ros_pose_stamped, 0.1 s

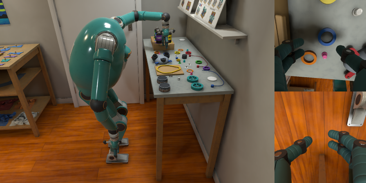R 41 -310 314, -1 -1 -100, -1 100 -1, 30, tips 0 -24 145, 12 23 147, -12 23 147. L 488 342 895, 3 0 -100, 7 -100 1, 61, tips 0 40 145, 12 -38 147, -12 -39 146. Base. Camera 211 -1323 1435, 1 86 -51, 100 -3 -4
right_pose: {position: {x: 0.0414, y: -0.3101, z: 0.3136}, orientation: {x: 0.003, y: -1.000, z: 0.005, w: 0.005}}
right_gripper: {position: 0.0295}
right_thumb: {thumb_x: 0.0000, thumb_y: -0.0240, thumb_z: 0.1455}
right_index: {index_x: 0.0115, index_y: 0.0226, index_z: 0.1466}
right_middle: {middle_x: -0.0115, middle_y: 0.0226, middle_z: 0.1466}
left_pose: {position: {x: 0.4878, y: 0.3420, z: 0.8953}, orientation: {x: 0.999, y: 0.035, z: 0.013, w: 0.002}}
left_gripper: {position: 0.0610}
left_thumb: {thumb_x: 0.0000, thumb_y: 0.0395, thumb_z: 0.1452}
left_index: {index_x: 0.0115, index_y: -0.0385, index_z: 0.1466}
left_middle: {middle_x: -0.0115, middle_y: -0.0387, middle_z: 0.1464}
base: {forward: 0.0000, left: 0.0000, turn_left: 0.000}

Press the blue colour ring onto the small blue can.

right_pose: {position: {x: 0.0414, y: -0.3102, z: 0.3136}, orientation: {x: 0.003, y: -1.000, z: 0.005, w: 0.005}}
right_gripper: {position: 0.0292}
right_thumb: {thumb_x: 0.0000, thumb_y: -0.0237, thumb_z: 0.1457}
right_index: {index_x: 0.0115, index_y: 0.0226, index_z: 0.1471}
right_middle: {middle_x: -0.0115, middle_y: 0.0226, middle_z: 0.1471}
left_pose: {position: {x: 0.4916, y: 0.3244, z: 0.8773}, orientation: {x: 1.000, y: 0.000, z: 0.005, w: -0.001}}
left_gripper: {position: 0.0613}
left_thumb: {thumb_x: 0.0000, thumb_y: 0.0397, thumb_z: 0.1452}
left_index: {index_x: 0.0115, index_y: -0.0384, index_z: 0.1466}
left_middle: {middle_x: -0.0115, middle_y: -0.0391, middle_z: 0.1464}
